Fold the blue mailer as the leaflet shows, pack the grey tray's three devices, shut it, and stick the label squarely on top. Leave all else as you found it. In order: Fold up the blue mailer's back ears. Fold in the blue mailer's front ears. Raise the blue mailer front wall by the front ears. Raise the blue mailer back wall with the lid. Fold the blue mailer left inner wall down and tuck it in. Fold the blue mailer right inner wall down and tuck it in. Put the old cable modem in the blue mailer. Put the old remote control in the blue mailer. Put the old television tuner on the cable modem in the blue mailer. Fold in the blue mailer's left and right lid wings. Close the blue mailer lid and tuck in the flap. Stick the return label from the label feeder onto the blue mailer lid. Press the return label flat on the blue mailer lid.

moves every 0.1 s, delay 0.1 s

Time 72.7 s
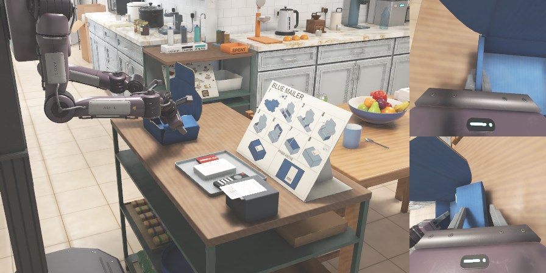C523 R478654654529570565536555425056e387608577 L454669710548585524544500410009e340606702

R495503513484500492494
R500508505484500493500
R505513501484500493490
R507517500485500493500
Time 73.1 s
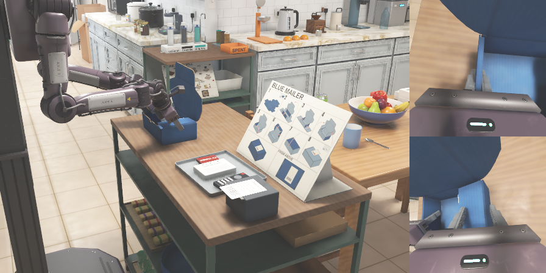C523 R475655661538580547541531414056e389607574 L454669710548585524544500410009e340606702

R507520499485500493500
R507522499485500493500
R507525493487501495460
R508514492493501497460
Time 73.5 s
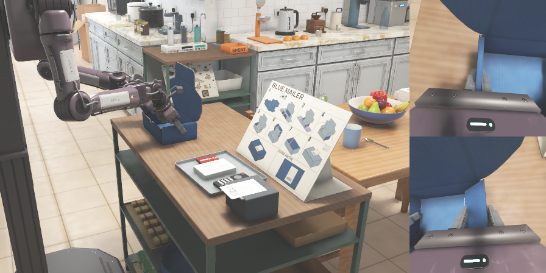C523 R477663661547584529544507410046e402606571 L454669710548585523544500410009e340606702

R505505493498500499468
hold
hold
R501500498
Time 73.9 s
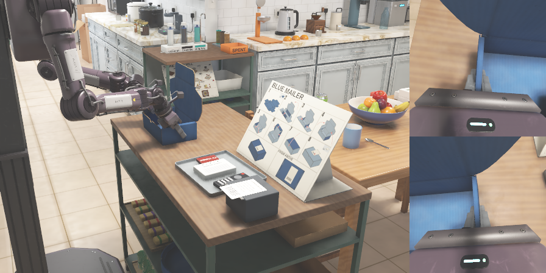C523 R479667659549584524544500410009e405605571 L455669710548585523544500410009e340606702

hold
hold
hold
hold
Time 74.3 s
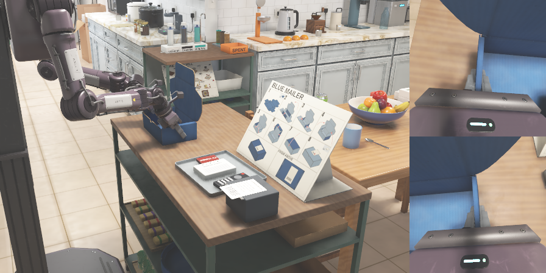C523 R479667659549584524544500410008e405605571 L455669710548585523544500410009e340606702

hold
R501504498501501500508
R501508499
R501512498
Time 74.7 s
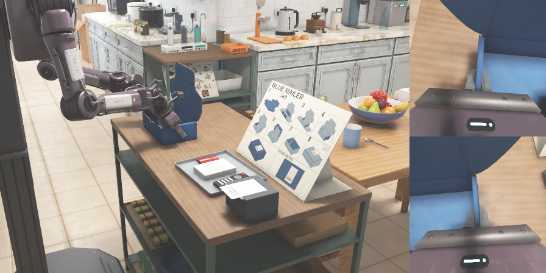C523 R479667659549584524544500410008e405605571 L455669710548585523544500410009e340605702

R501516498
R501516498500501501508
R501517498
R501516498
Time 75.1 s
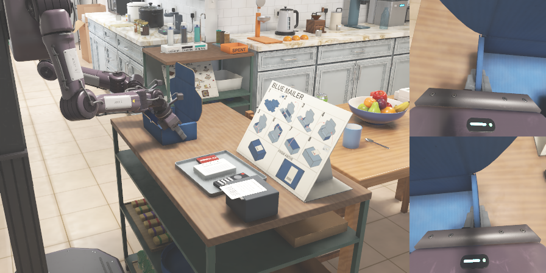C523 R480669659550583524544500410010e405605572 L455669710548585523544500410009e340605701

hold
hold
hold
hold
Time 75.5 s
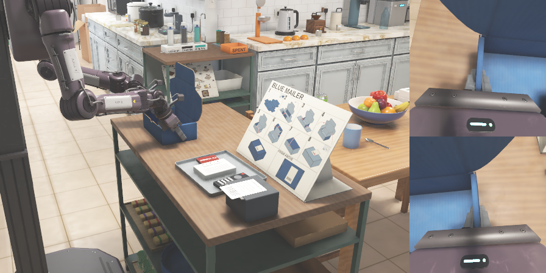C523 R479670659548584524544501410010e405606572 L455669710548585523544500410009e340606701

hold
R501504498500500499521 L499501500501500499521
R501497498500500499517 L499497500501500499517
R501495499 L499495501
